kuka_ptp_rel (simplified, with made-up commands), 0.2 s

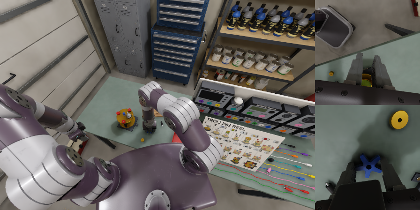R joints -28 53 40 84 -2 1 -142, 352 -32 14, 1 0 -100, 14 99 0, 53. L joints 32 3 43 111 0 23 -92, 305 341 240, 0 0 -100, 87 50 0, 22. Torso joints 893. Base. Camera 10 -14 895, 53 -12 -84, -22 -98 0

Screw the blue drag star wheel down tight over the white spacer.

R: PTP_REL {A1 -0.37, A2 -4.10, A3 -0.63, A4 3.42, A5 -3.07, A6 1.40, A7 2.93}
R: GRIP(42.6)
L: PTP_REL {A1 0.01, A2 -0.06, A3 0.02, A4 0.06, A5 0.01, A6 -0.04, A7 -0.02}
